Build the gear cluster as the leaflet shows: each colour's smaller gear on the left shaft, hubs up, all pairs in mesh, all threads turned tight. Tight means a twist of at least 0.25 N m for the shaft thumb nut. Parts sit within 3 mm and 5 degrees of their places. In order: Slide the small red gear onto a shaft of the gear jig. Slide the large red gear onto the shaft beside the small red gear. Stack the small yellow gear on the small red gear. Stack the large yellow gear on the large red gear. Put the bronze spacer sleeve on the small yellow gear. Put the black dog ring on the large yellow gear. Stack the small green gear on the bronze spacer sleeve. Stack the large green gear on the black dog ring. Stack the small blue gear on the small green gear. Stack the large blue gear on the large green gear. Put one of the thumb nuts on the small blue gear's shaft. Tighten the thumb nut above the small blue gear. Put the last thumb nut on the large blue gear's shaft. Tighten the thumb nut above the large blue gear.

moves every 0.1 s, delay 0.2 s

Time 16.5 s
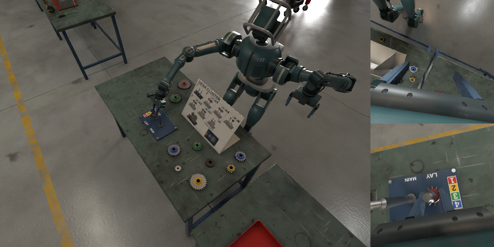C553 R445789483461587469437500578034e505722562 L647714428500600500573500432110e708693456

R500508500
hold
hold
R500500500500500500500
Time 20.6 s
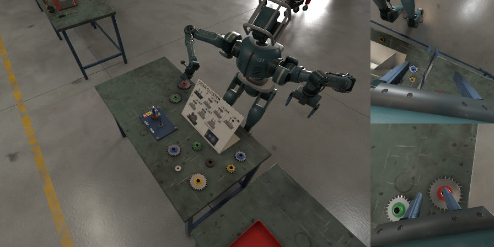C553 R495788572459587527556501583050e511719629 L647714428500600500573500432110e708693456

R504501507
hold
hold
R500500499
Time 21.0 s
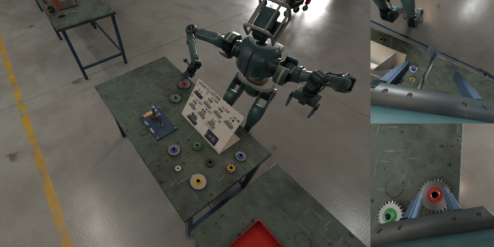C553 R497788576460587529559500581050e512720632 L647714428500600500573500432110e708693456

hold
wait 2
R500500499
hold
hold
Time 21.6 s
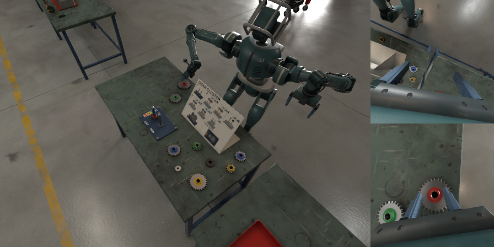C553 R497788576460587530559500581050e512720632 L647714428500600500573500432110e708693456

R499511501
R499522502
R500526502
R500524501
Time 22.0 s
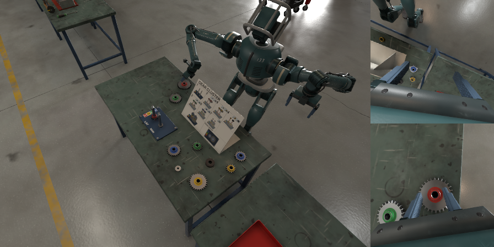C553 R497790575460587530559500581050e512720631 L648714428500600500573500432110e708693456

R500518500
R500510500
R500504499
R500501500
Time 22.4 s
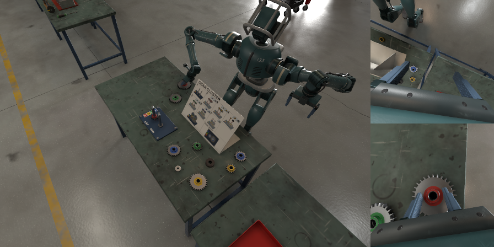C553 R497800576460587530559500581050e510722628 L647714428500600500573500432110e708693456

hold
hold
R500501500500500500460
R500501500500500500460
R500501500500500500460
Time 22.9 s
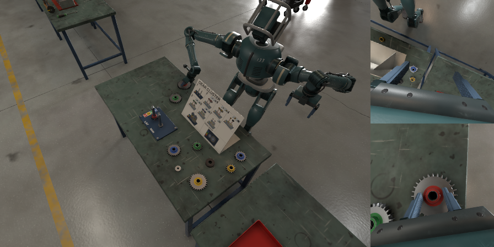C553 R497801576460587529559500581050e510722627 L647714428500600500573500432110e708693456

R500501500500500500460
hold
hold
R499497500
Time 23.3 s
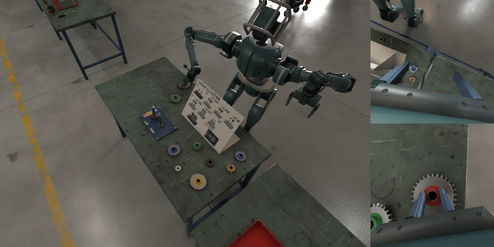C553 R497801576460587530559500581034e510722627 L648714428500600500573500432110e708693456

R499490499500499500500
R497477494500496500500
R495463487500491500500
R493455478500487501500
R490456470500485501500
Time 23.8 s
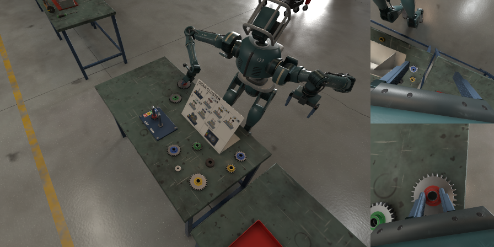C553 R496798575460587528557500582034e511721629 L647714428500600500573500432110e708693456

R486460464500484501500
R485465460500484501500e489486478
R485469457500484501500e489483474
R484473455500484501500
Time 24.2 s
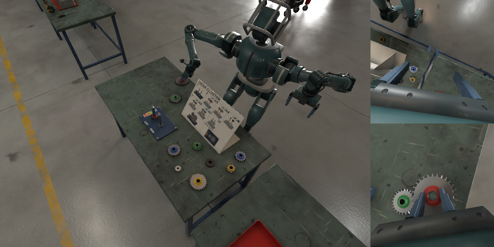C553 R492780563454587519537500593034e509718627 L647714428500600500573500432110e708693456

R483475455500485501500
R483476454499485501500
R483478453499484501500
R483480453500484501500
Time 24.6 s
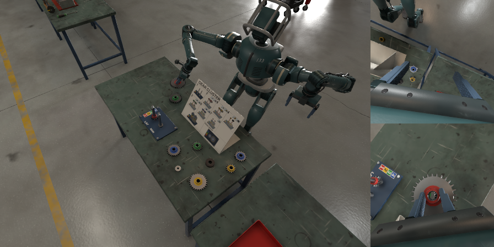C553 R484769544451587507514499599034e505711614 L647714428500600500573500432110e708693456

R483482452500485501500e496488468
R483483452500485500500e497490467
R483485452500484500500e498494468
R483487452499484501500e500495468
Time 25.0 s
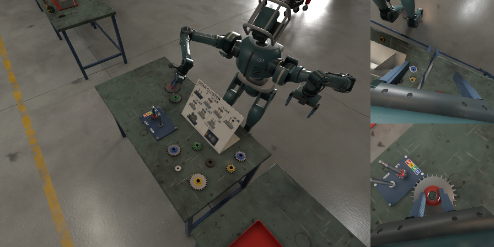C553 R476761522451587495489500599034e502707600 L647714428500600500573500432110e708693456

R483488452499485501500e502496466
R483490451499485501500e503500462
R483493451499484501500e504504461
R483495451500484501500e508504459
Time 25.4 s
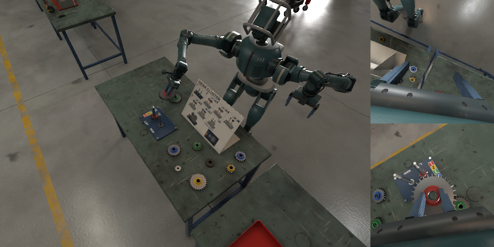C553 R468757501454587483465500594034e502705585 L647714428500600500573500432110e708693456

R484499453500485501500e510508456
R485502455499486501500e513511456
R487505464499489500500e515511462
R491503477499494501500
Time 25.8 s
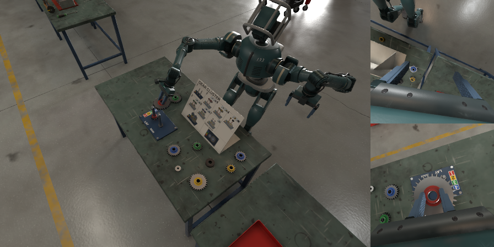C553 R461756479459587473444499583034e505708566 L647714428500600500573500432110e708693456

R495501489
R498498497
hold
hold
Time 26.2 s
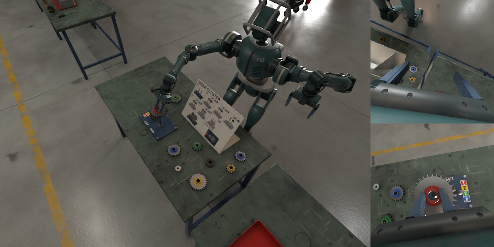C553 R457759467462587468435500576034e510712553 L647714428500600500573500432110e708693456

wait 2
R501495501
hold
R501495501
hold
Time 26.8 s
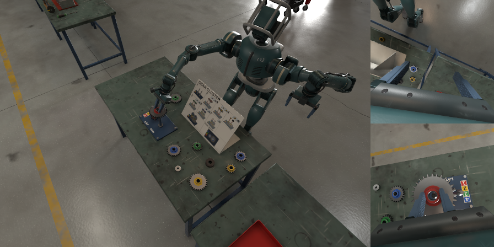C553 R456759467462587468435500576034e510712552 L647714428500600500573500432110e708693456

hold
R501498501
R501503502
R501507502499501501500
R501509501
R501508501
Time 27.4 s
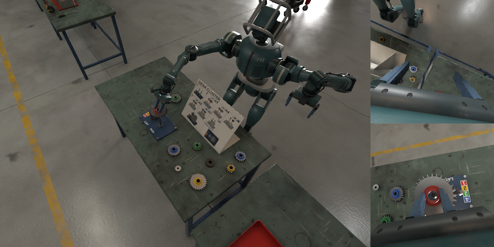C553 R456760467462587468435500576034e510713553 L647714428500600500573500432110e708693456

R501507501
R501506500
R501506500
R501509500
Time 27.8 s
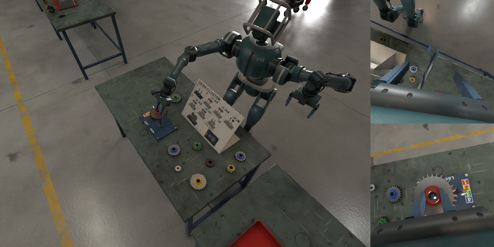C553 R456766467461586468436500577034e509715554 L647714428500600500573500432110e708693456

R501515501
R501521501
R501521501
R501520501
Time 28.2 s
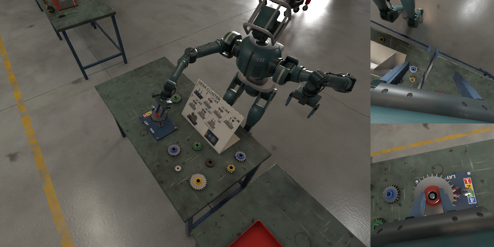C553 R457772467461586467436500577034e509718553 L647714428500600500573500432110e708693456

R500520501
R500521501
R501521501
R500518500
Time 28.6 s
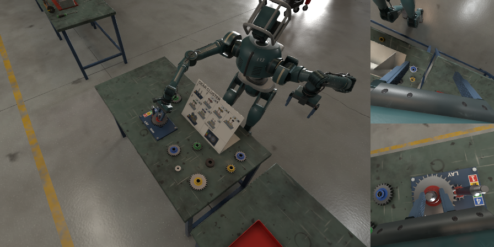C553 R457783467462586467436501577034e510723552 L647714428500600500573500432110e708693456

R500512501
R501507501
R500504500
R501503500
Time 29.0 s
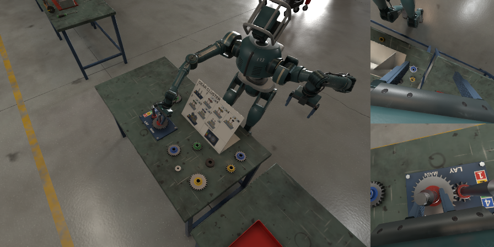C553 R457793467461586467436501577034e512729551 L647714428500600500573500432110e708693456

R501499501
hold
hold
R500499500500500500511
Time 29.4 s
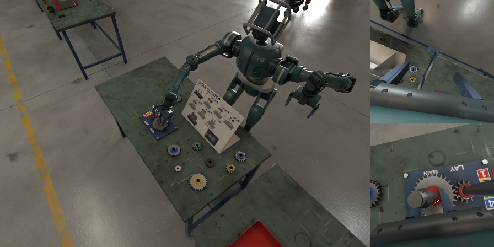C553 R457795467461586467436500577034e512730550 L647714428500600500573500432110e708693456

hold
hold
hold
R503500503
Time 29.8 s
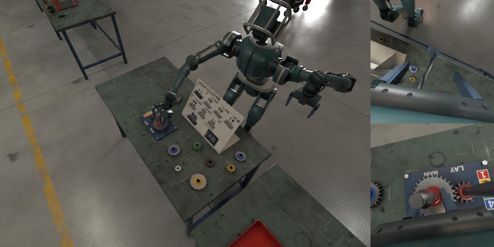C553 R456794467461586467436501577045e512730550 L648714428500600500573500432110e708693456

R507496507
R512491514501499500500
R518484524501497500500
R521479533500496500500
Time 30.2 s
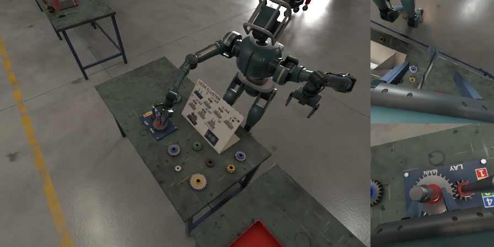C553 R459793469461586467436500577045e508727556 L647714428500600500573500432110e708693456

R519476539500496500500
R516475541500496499500
R512474541500496499500
R510474542500495499500
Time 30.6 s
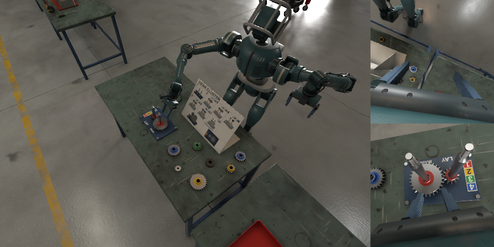C553 R466785482462586466432500573045e502720573 L647714428500600500573500432110e708693456

R509474543500495499500
R508474544501496500500
R508475542501496500500
R509476542500495499500e510495545
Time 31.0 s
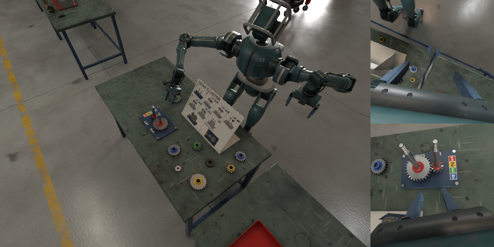C553 R471773501465586463427500569045e501715595 L647714428500600500573500432110e708693456

R510476544500495499500e513498545
R511476544501496499500e516501545
R512477543501496499500
R514480543500496500500
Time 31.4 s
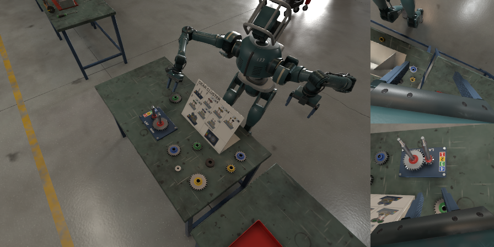C553 R475762520468586461423500564045e505713616 L647714428500600500573500432110e708693456

R516481544500496500500
R517483545501495499500
R519485545501495499500
R519489544500496500500
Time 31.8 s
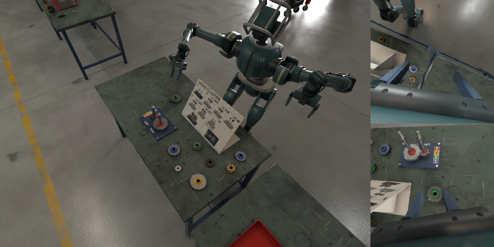C553 R482753539470586459419500559045e514717635 L647714428500600500573500432110e708693456

R519494543500496500500
R515497536501496499500e528519522
R509499525
R505501513
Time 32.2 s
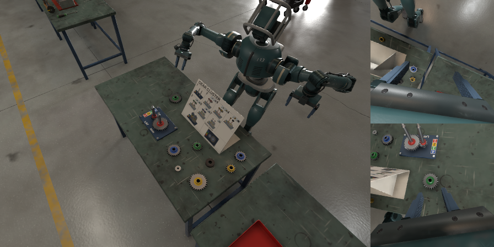C553 R490748559472586457416500554045e529725650 L647714428500600500573500432110e708693456

R502501505
hold
hold
hold
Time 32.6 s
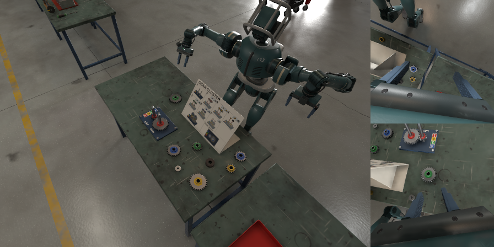C553 R493748566474586457415500552045e535729654 L647714428500600500573500432110e708693456

hold
hold
hold
R500501500
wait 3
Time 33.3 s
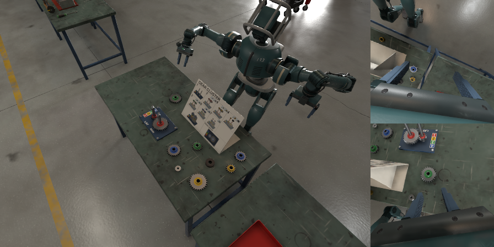C553 R493748566474587457415500552045e535729654 L647714428500600500573500432110e708693456

hold
L498501498499500500500
L496501494496501501500
L493502489493502502500
L490503484491502503500
L488502480489503504500
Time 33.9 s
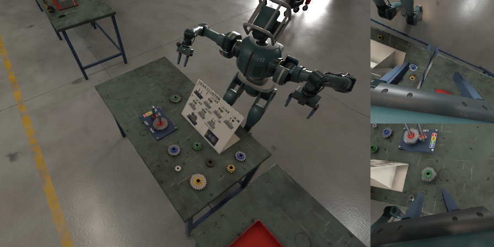C553 R493748566474587457415500552045e535729654 L646714427499600496572498431110e708693456

L485501476486505504500
L482500472483506504500e499498500
L480497468479507504500e499497500
L477492466476510504500
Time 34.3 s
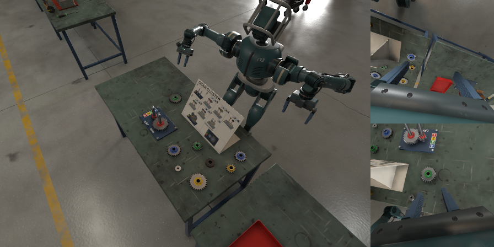C553 R493748566474587457415500552045e535729654 L640715417492597478568489428110e707693455

R500500500 L474488465474513504500
L471483465472514503500
L468476467469517501500
L464470473467520500500e497498499
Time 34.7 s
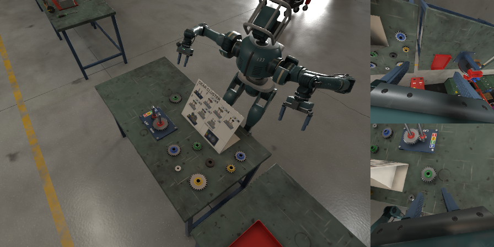C553 R493748566474587457415500552045e535729654 L629711402481582446557465426110e706693455

L460466480464522498500
L456462490462524496500
L452461501461527494500
L449462512460529492500
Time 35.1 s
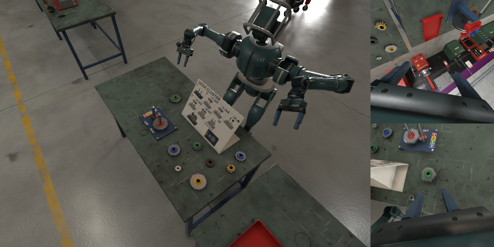C553 R493748566474587457415500552045e535729654 L612697391461548421535428439110e704692454

L449467520459529489500e493497497
L449476523458528485500e491491498
L450486520458526482500e485488496
L455495515460524481500e482487496
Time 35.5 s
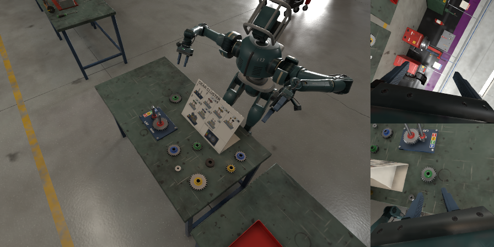C553 R493748566474587457415500552045e535729654 L588681399428504431500400493110e700690452

L462501516464523481500e483489497
L470505522468523483500e487494497
L479511527473524484500
L488518529477523483500
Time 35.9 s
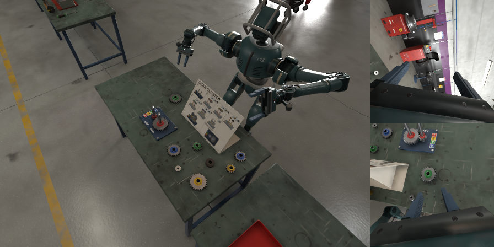C553 R493748566474587457415500552045e535729654 L572680406409496458483412545110e694686451

L495526527480522482500e498503497
L500532523482520480500e499506496
L507539515484517478500e499505497
L513542508485514477500e499503498
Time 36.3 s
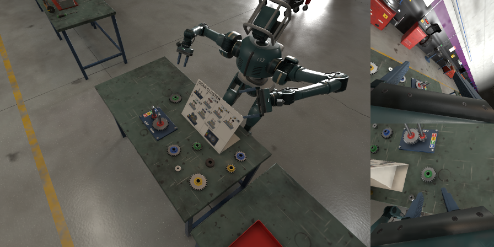C553 R493748566474586457415500552045e535729654 L567690418401513490484439578110e692685450

L517543503486511476500e499502498
L521541497488508476500e499502498
L524538492489507477500e498502498
L526534489490505478500e498501499
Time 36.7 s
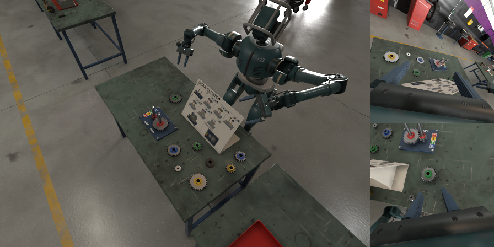C553 R493748566474586457415500552045e535729654 L573708420411546502484465592110e691687449

L527530487491503479500e498501499
L527526486492501480500e499501499
L525521486493500483500e499501499
L522516487495500486500e499501499
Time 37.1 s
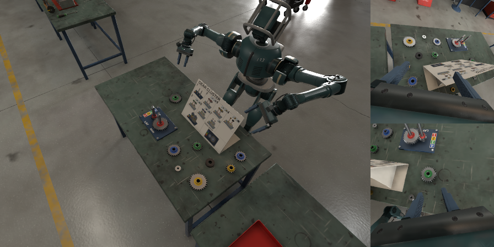C553 R493748566474587457415500552045e535729654 L585723415431572498481485597110e691688448

L519512489496499488500e499500499
L515509491496499490500e499500499
L511506494498499494500
L506503497499499497500
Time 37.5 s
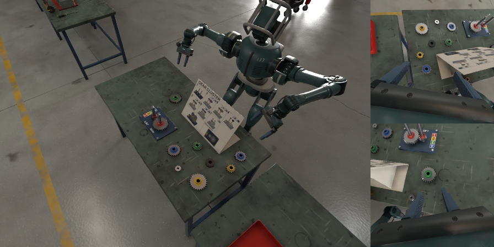C553 R493748566474587457415500552045e535729654 L594729409447584491478497598110e691689447

L502501499499500498500
hold
hold
hold
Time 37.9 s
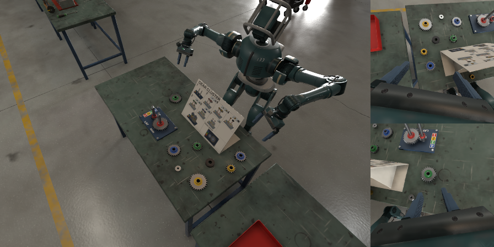C553 R493748566474587457415500552045e535729654 L597731408451587489478500598110e691688447

L497506498501498500500e498505497
L494513495501496500500e496510494
L488522489500493500500e490514490
L482530485500490500500e484517487
L478535482500488500500e479516487
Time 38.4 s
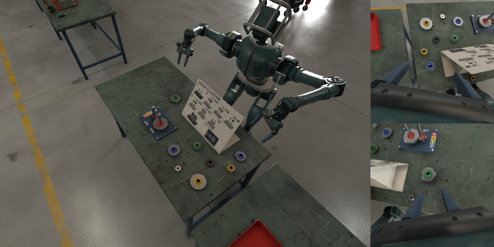C553 R493748566474587457415500552045e535729654 L595734407452587488475499597110e689691446

L476537480499488501500e474512488
L476536480499488501500
L476536480499487500460
L478537481499487500460
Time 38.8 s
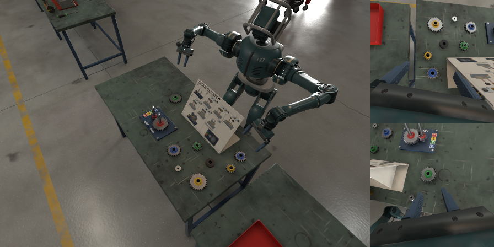C553 R493748566474587457415500552045e535729654 L586748399454587480459499591110e680697440

L480540482500487500460e469517493
L483542484500487500460
L485543487499488500460
L488541490499488500500e474521497
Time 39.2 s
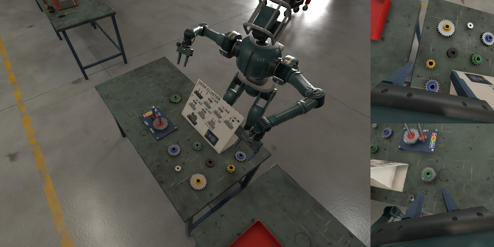C553 R493748566474587457415500552045e535729654 L576765391459587472442499581090e665702437

L492539492499489500500e480523498
L496529495499493501500
L498518497499496500500
L499508499500498500500
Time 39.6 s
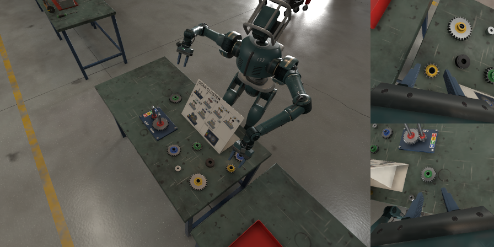C553 R493748566474587457415500552045e535729654 L570784386465587465428500570054e654711436

hold
hold
L498509502
L496518504
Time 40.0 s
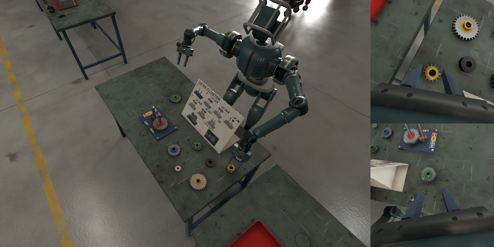C553 R493748566474587457415500552045e535728654 L570789386466587463425499567050e652714436

L497522504
L498521502
L499515501
L499509501
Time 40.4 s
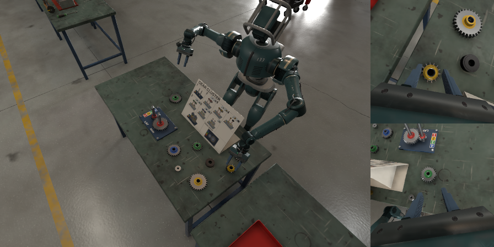C553 R493748566474587457415500552045e535728654 L568795387466587463426499567050e649717436

L500504500
hold
hold
L500500500499500500460
